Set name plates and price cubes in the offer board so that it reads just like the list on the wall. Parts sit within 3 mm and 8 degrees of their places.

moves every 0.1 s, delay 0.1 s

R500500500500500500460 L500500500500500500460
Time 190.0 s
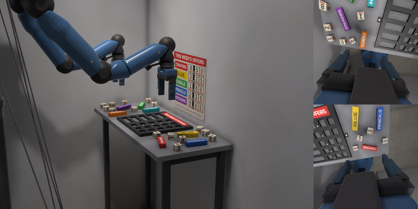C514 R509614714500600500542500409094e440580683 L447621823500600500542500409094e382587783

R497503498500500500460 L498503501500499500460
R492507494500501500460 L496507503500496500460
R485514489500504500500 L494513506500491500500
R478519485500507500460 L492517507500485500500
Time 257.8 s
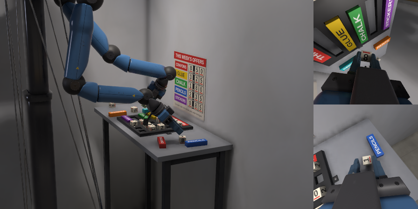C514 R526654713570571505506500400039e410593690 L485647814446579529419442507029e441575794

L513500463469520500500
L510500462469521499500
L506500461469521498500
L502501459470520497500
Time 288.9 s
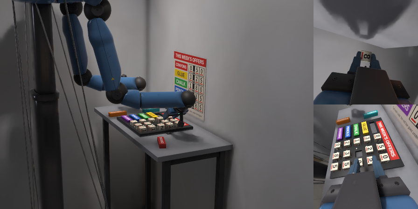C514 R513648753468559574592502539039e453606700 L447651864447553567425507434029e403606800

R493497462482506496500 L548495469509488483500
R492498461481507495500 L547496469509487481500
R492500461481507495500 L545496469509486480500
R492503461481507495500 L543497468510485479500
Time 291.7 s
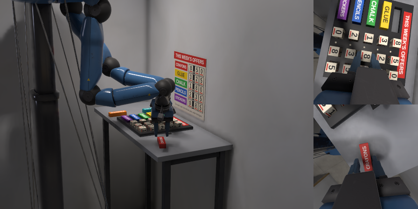C514 R504656706498598522600500508039e426607699 L499656766478585547591500542029e441589772

hold
hold
R499502500 L500501499
R499506500500499500500 L499504498
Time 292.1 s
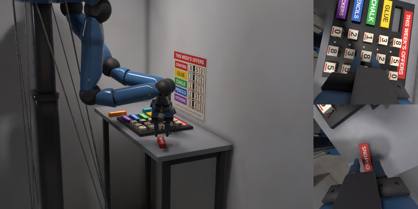C514 R504656706498598522600500508039e426607699 L499656766478586547591500542029e441589772

R500511500 L499507499
R500515500 L500509500
R500513500 L500508500
R500509500 L499507500
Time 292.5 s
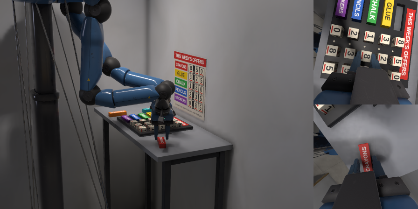C514 R504661706498598522600500509039e425607699 L499659766479586547591500542029e442588772

R500505500 L499504500500500500500
hold
L499500499
hold
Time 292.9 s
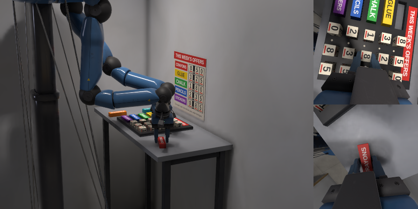C514 R504664706498598522600500509039e425607699 L499661766479586547591499542029e442588771

R499500500500500500485 L499500500500500500510
hold
hold
hold
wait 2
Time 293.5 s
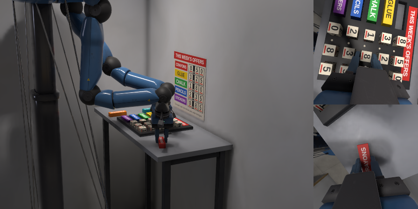C514 R504664706498598522600500509029e425607699 L499661766479586547591499542039e442588771

R500499500
R500494500 L500496500
R500487500 L500491500
R500479502 L499486500
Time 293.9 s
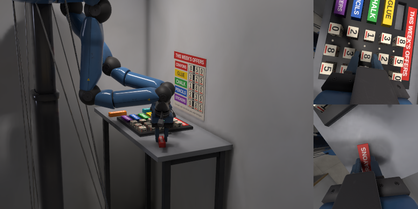C514 R504662706498598522600500509029e425607699 L499660766479586547591500542039e442588771

R500472504 L499481500
R500471514499505501500 L500482509500501500500
R499474528498512502500 L500487522499502501500
R499480538497520503500 L498492532496503501500
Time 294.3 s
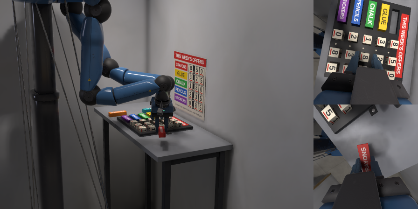C514 R504650710499598520600501503029e426607698 L499653768479586547591500541039e439590773

R500485543496527504500 L496495538494505501500
R500489544496531504500 L494496542493507501500
R500492543496533504500 L493496545492508501500
R500495541496534503500 L491496545492509500500
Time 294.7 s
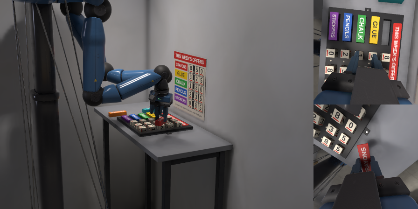C514 R504644729500599514593505463029e430607696 L497650786482590540594505532039e432597783

R500496541496535503500 L490496545492509500500
R500496541496535502500 L489496545492510500500
R500497540496535501500 L488497545492510500500
R499498540496535501500 L486497544492510500500
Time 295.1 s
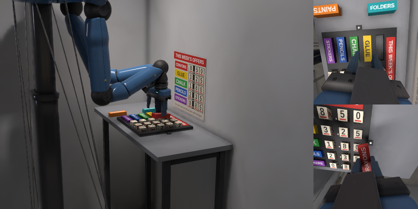C514 R504643747502600506561504421029e438607699 L493649806487595530598508517039e422602793

R499498541496535500500 L485497544492510499500
R500499540497535499500 L484497543492510499500
R500500540497535498500 L483497543492510499500
R499500540497535498500 L482497543493510499500
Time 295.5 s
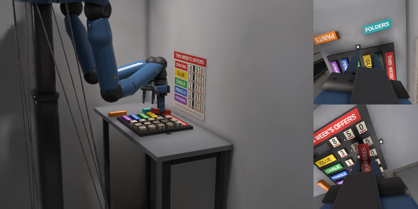C514 R504642764504600498512498401029e447606709 L487647825492598519600508501039e415604799

R499501540497535497500 L481497542493510498500
R500502540498535496500 L480497542493509498500
R499502540498535495500 L478498542494509498500
R499503541498534495500 L478497540495509498500
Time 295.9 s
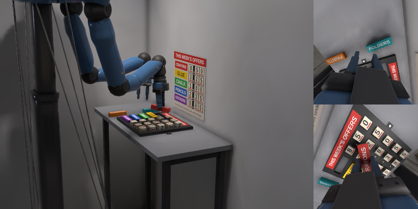C514 R505643782506599490460494409029e455602723 L478646844496600508599505486039e411605805

R499505541498534494500 L479497537495508498500
R499507542499533493500 L481498532496506499500
R499509543499531493500 L483499526497504499500
R500514540499524495500 L487498519
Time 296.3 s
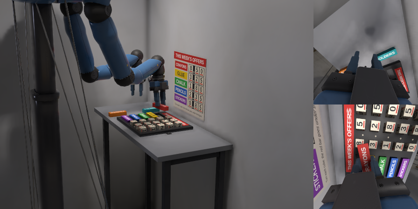C514 R504646801508598483420496440029e460594739 L470645860500600501597501475039e409604810

R500520535500516496500 L491499514500501500500
R500522522501508498500 L495499508
R500520508 L498499502
R500513500 L499499499
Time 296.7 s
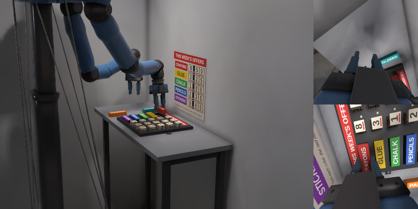C514 R505655814509597479409499458029e464582755 L466645865500600500596500473039e409604812

R500505498
hold
hold
R501502501
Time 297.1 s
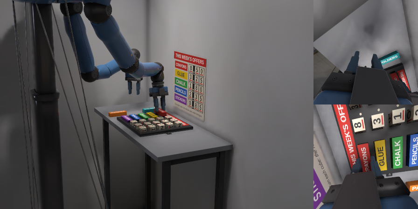C514 R504657813509598480409500458029e465582755 L466645865500600500596500473039e409604812

R501506500499500499500
R501508500
R500508500
R499507500
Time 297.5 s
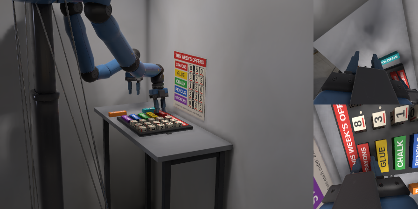C514 R505660813510597479409500458029e465580756 L466645865500600500596500473039e409604812

R500505500
R500502500
hold
hold
R500500500500500500510
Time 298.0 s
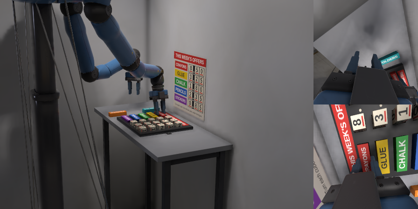C514 R505662813510597480409500458029e466579757 L466645865500600500596500473039e409604812

hold
hold
hold
hold
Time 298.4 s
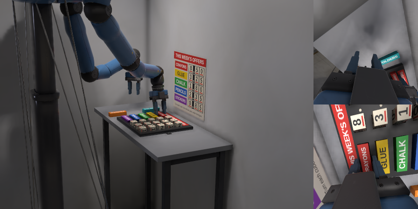C514 R505662813510597480409500458039e466579758 L466645865500600500596500473039e409604812

hold
R500496499
R500490499
R500483498
R501476496
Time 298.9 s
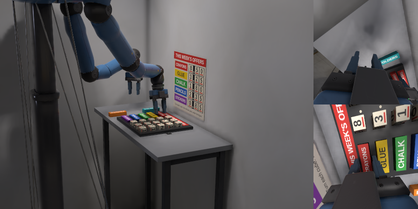C514 R505660813510597480409500458039e465580756 L466645865500600500596500473039e409604812

R504476485501500501500
R509481470502500501500
R513487455503501501500
R515491446503501502500
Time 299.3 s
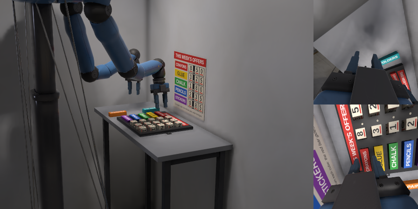C514 R507651807509598482409500458039e463588747 L466645865500600500596500473039e409604812

R516493441504500503500
R518495440505500503500
R518496440505500503500
R517497440504500503500
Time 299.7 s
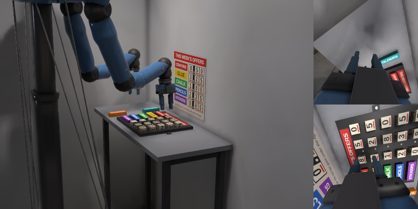C514 R513647782506599489409501458039e460599727 L466645865500600500596500473039e409604812

R517497440504500503500
R517498441504500502500
R515499446504500502500
R513499454503500502500
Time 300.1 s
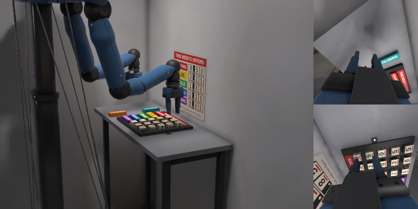C514 R520645756502600497409500458039e456604712 L466645865500600500596500473039e409604812

R511499464502500501500 L500500500
R508500475
R504500485
hold
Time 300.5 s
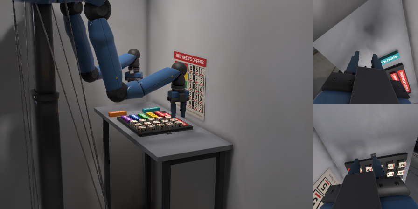C514 R525645739500600501409500458039e454605706 L466645865500600500596500473039e409604812

hold
R500500500
hold
hold
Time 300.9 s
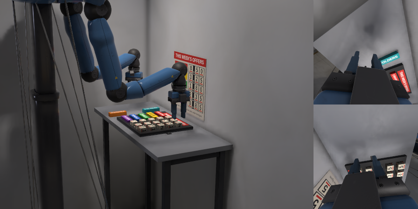C514 R525645738500600500409500458039e454605706 L466645865500600500596500473039e409604812

hold
hold
hold
hold
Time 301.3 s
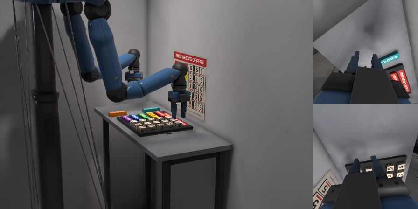C514 R525645738500600500409500458039e454605706 L466645865500600500596500473039e409604812

hold
hold
hold
hold
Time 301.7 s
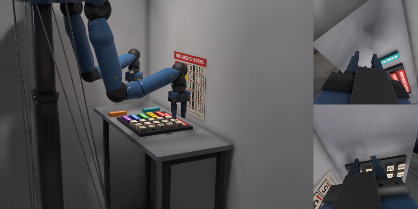C514 R525645738500600500409500458039e454605706 L466645865500600500596500473039e409604812

done
